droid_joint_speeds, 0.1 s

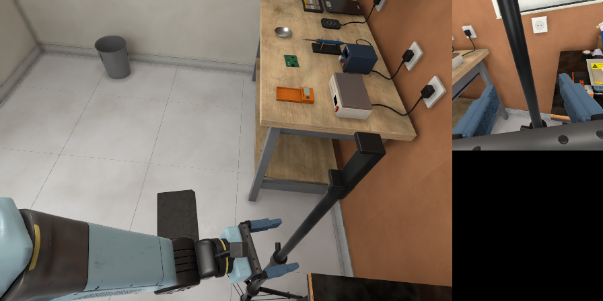R joints -62 30 -17 126 -147 52 -6, 708 444 986, 93 31 -21, 32 -95 0, 82. Camera 567 262 1546, 1 59 -81, 99 8 7

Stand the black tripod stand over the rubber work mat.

[0.08, 0.09, 0.00, -0.20, -0.03, -0.10, -0.01, 0.56]
